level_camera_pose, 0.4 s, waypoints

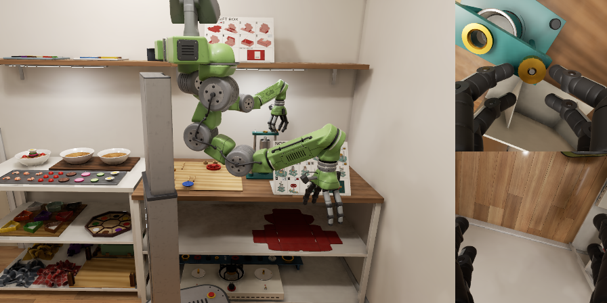R 325 508 959, 0 100 0, -32 0 95, 126, tips 18 -74 147, 18 74 147, -18 74 147, -18 -74 147. L 308 446 1855, 0 100 1, 87 0 50, 36, tips 18 26 146, 18 -26 147, -18 -25 146, -18 24 146. Base. Camera 1522, 0 30 95, 100 -1 0
R581627490500600500468500595126t500500500i500500500m500500500r500500500 L577611714500600501587500550036t500500500i500500500m500500500r500500500 B500500500

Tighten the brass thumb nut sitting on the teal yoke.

L579612717499600501510499600036m500499500r500501500
